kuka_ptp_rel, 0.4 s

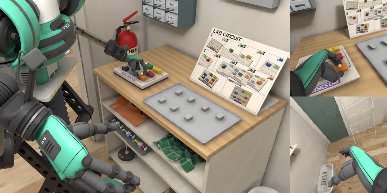R joints -8 17 57 140 48 -91 69, 348 -446 425, 71 48 -51, 43 -87 -23, 96, tips 15 -12 123, 21 106 124, 4 106 125, -13 107 122, -28 104 102. L joints -55 41 20 104 12 -15 81, 261 485 51, 35 -28 -89, -67 -74 -3, 20, tips 15 -29 124, 23 -64 125, 7 -64 125, -10 -43 56, -22 -42 51. Torso joints 406. Base. Camera 434 -776 766, -10 83 -56, 99 11 -2

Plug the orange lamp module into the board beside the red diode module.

R: PTP_REL {A1 0.01, A2 0.03, A3 -0.10, A4 -0.01, A5 -0.08, A6 0.02, A7 0.05}
L: PTP_REL {A1 -3.82, A2 0.70, A3 3.26, A4 3.96, A5 1.49, A6 -1.57, A7 0.39}
L: GRIP(23.7)
L: SET_thumb({thumb_x -4.4, thumb_y 38.0, thumb_z 16.5})
L: SET_index({index_x 2.8, index_y -22.3, index_z 7.4})
L: SET_middle({middle_x 1.2, middle_y -20.3, middle_z 8.5})
